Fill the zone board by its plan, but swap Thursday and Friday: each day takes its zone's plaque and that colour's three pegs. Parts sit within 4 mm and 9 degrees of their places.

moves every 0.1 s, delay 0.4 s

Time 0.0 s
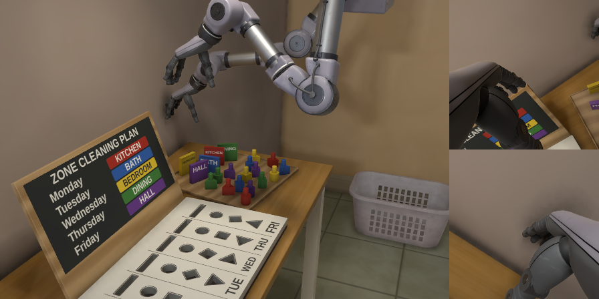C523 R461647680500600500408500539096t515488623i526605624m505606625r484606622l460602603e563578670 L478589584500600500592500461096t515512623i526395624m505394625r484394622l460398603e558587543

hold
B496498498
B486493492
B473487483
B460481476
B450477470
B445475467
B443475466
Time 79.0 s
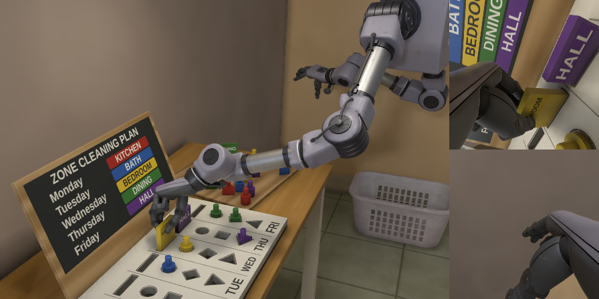C523 R586635745481573565431443544096t515488623i526605624m505606625r484606622l460602603e692627684 L462668520473583450588499452007t515467624i521443625m505445625r488457555l472460551e572604521

L500505500t500496499i500502499m500503499
L500504500t500501500i500499500m500499500
L500502500
Li500499500m500499500
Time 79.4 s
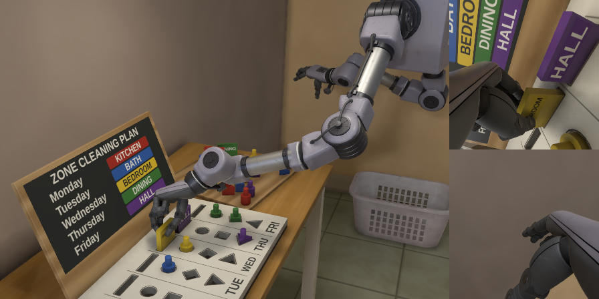C523 R586635745481573565431443544096t515488623i526605624m505606625r484606622l460602603e692627684 L462670520473583450588499452007t515467624i521443625m505445625r488457555l472460551e572605522

Lt500500499i500499500m500499500
Lt500503500i500497500m500497500
Lt500507500i501492500m500490500r500502503l500501503
Li501492500r500501505l501502505
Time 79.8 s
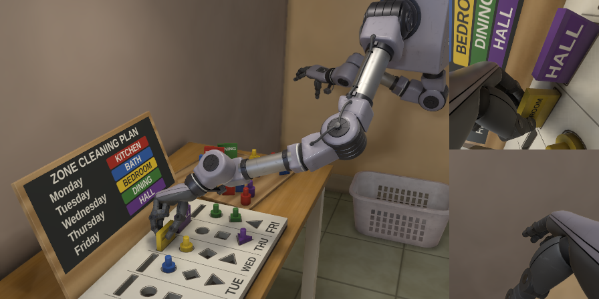C523 R586635745481573565431443544096t515488623i526605624m505606625r484606622l460602603e692627684 L462672520473583450588499452011t515469625i521442625m505444626r488457555l472460551e572606523

Lt500503500r500501505l501502506
Lt500499500r500501506l500501505
L500496500r500501505l500501503
L500489500r500501504
L502482500r500501503l500500501
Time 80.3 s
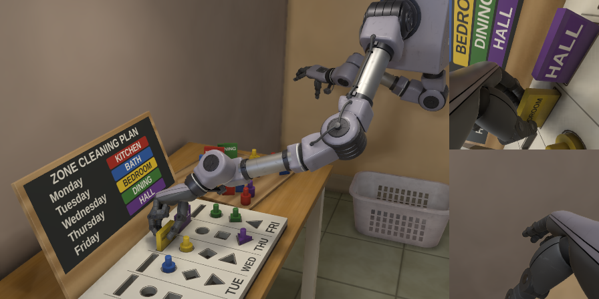C523 R586635745481573565431443544096t515488623i526605624m505606625r484606622l460602603e692627684 L462672520473583450588499452024t515474624i522435625m505435626r488458558l473461554e572606523

L507477501l500500501
L518482505501501499500
L531491510503502499500
L542499515504503498500
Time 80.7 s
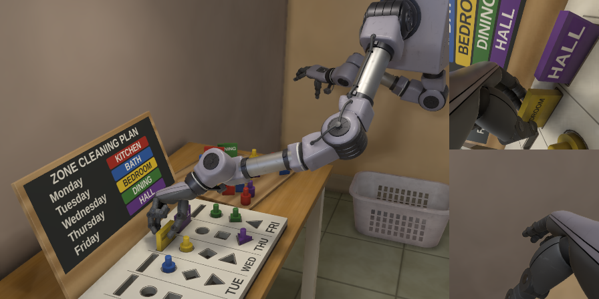C523 R586635745481573565431443544096t515488623i526605624m505606625r484606622l460602603e692627684 L462670520473583450588499452026t515474624i522433625m505433626r489459564l473462559e572605522

L548500520504503497500
L549500527505504497500
L546500534506505496500
L539501541507505495500
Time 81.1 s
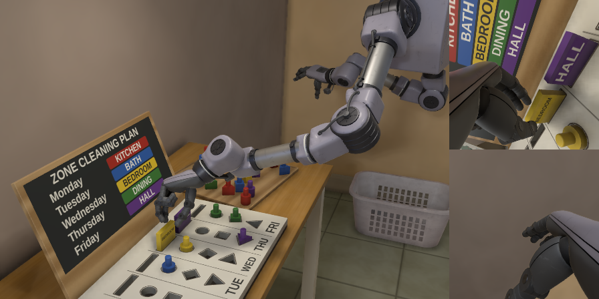C523 R586635745481573565431443544096t515488623i526605624m505606625r484606622l460602603e692627684 L469663522473583452587500451025t515473624i522433625m505433626r489460566l473462560e577596511

L528500547507505495500
L515500552506505496500
L503500555506505496500
L492500555506505496500
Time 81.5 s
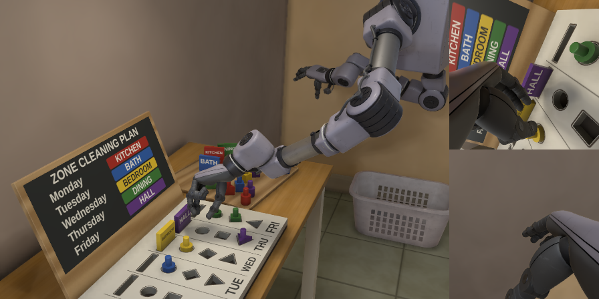C523 R586635745481573565431443544096t515488623i526605624m505606625r484606622l460602603e692627684 L489663533474587459584500446025t515473624i522433625m505433626r489460566l473462560e581581500

L482499554505504496500
L477499551504504496500
L477499543503503497500
L481499533502503498500
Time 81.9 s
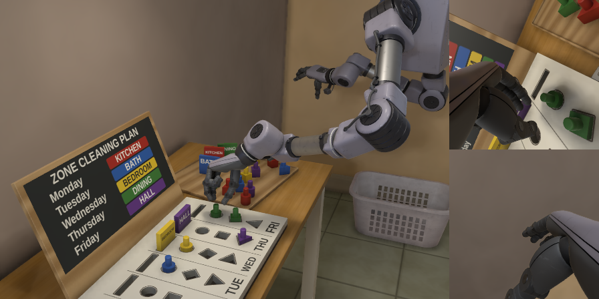C523 R586635745481573565431443544096t515488623i526605624m505606625r484606622l460602603e692627684 L497663555477592469580500440025t515473624i522433625m505433626r489460566l473462560e589596507

L486500521
L492501511501501500500
L497500504501500500500
hold
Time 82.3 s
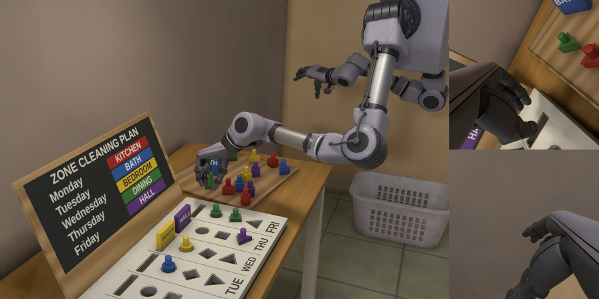C523 R586635745481573565431443544096t515488623i526605624m505606625r484606622l460602603e692627684 L489663576480595476576500436025t515473624i522433625m505433626r489460566l473462560e586617530

hold
hold
B496500498
B486499493
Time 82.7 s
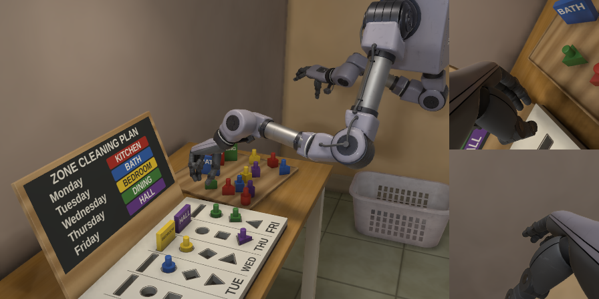C523 R586635745481573565431443544096t515488623i526605624m505606625r484606622l460602603e692627684 L485663582481596478575500434025t515473624i522433625m505433626r489460566l473462560e582620538

B471497485
B457496478
B447495473
B441495470
B438495468
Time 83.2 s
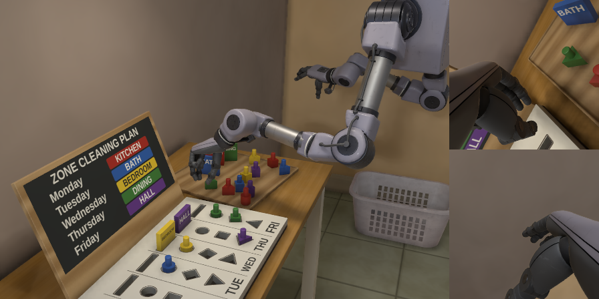C523 R588635745481573565432443545096t515488623i526605624m505606625r484606622l460602603e694627683 L485663583480596478575500434025t515473624i522433625m505433626r489460566l473462560e584620537

B443495470
B451496475
B462497480
B476498488
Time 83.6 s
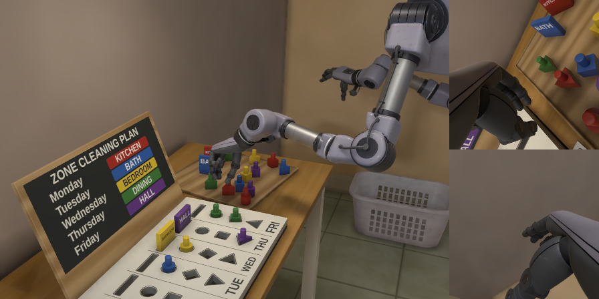C523 R616635739486573566435443550096t515488623i526605624m505606625r484606622l460602603e717627669 L502663585479596479570500428025t515473624i522433625m505433626r489460566l473462560e596620532

hold
hold
hold
hold
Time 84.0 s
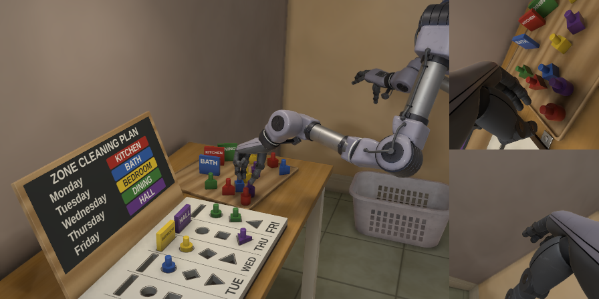C523 R645635729491573567439443555096t515488623i526605624m505606625r484606622l460602603e740627653 L519663585477596481564500423025t515473624i522433625m505433626r489460566l473462560e609620526

hold
hold
hold
hold
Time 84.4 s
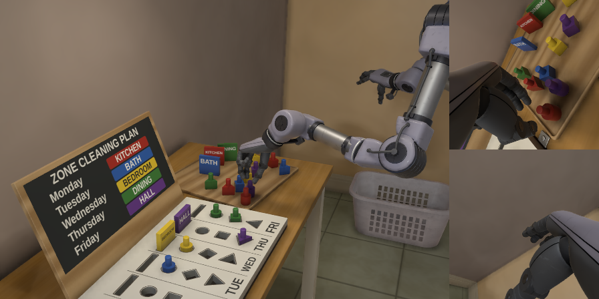C523 R647635729492573568439443555096t515488623i526605624m505606625r484606622l460602603e742627651 L520663585477596481564500423025t515473624i522433625m505433626r489460566l473462560e610620525

L503500506
L507500513501501499500
L513500524502502498500
L518500532503503497500
